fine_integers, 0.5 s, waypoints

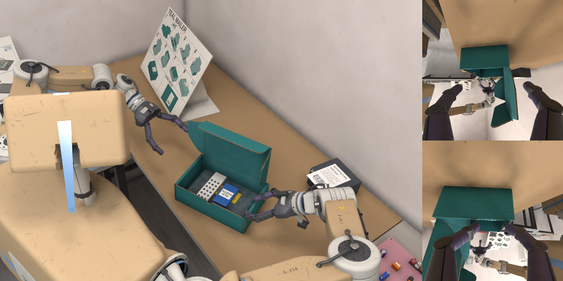R 445 -124 95, -13 78 -61, -99 -17 0, 46, tips 0 -32 146, 0 31 147. L 457 209 135, 9 -88 -47, 99 10 -1, 112, tips 0 65 146, 0 -64 147. Base. Camera -194 -481 1019, 56 46 -68, 65 -76 3
44491,-12425,9486,-18390,15467,9001,4577,0,-3164,14608,0,3074,14675,45693,20854,13506,14654,16251,-8866,11196,0,6471,14621,0,-6385,14660,0,0,0

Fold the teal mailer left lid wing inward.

44457,-12465,8362,-18393,15475,9009,4591,0,-3139,14590,0,3066,14698,45886,18393,13556,14186,16536,-8624,11199,0,6480,14616,0,-6424,14651,1,-19,4
